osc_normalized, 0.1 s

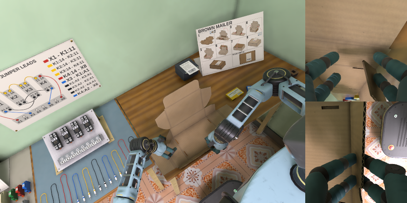R 322 -21 46, 19 0 -98, -98 1 -19, 0, tips 19 -5 130, 19 8 131, -19 7 131, -19 -5 130. L 443 164 32, -1 -54 -84, 99 8 -6, 48, tips 19 32 131, 19 -32 131, -19 -32 131, -19 35 131. Base. Camera 105 281 888, 59 -18 -79, -50 -85 -18

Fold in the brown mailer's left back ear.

[0.000, 0.000, 0.000, 0.000, 0.000, 0.000, 0.99, 0.000, 0.000, 0.000, 0.000, 0.000, 0.000, 0.000, 0.000, 0.000, 0.000, 0.000, 0.000, -0.043, -0.079, 0.001, 0.007, 0.028, 0.031, 0.13, 0.000, 0.000, 0.000, 0.000, 0.000, 0.000, 0.000, 0.000, 0.000, 0.000, -0.010, 0.000, 0.000, 0.000, 0.000]
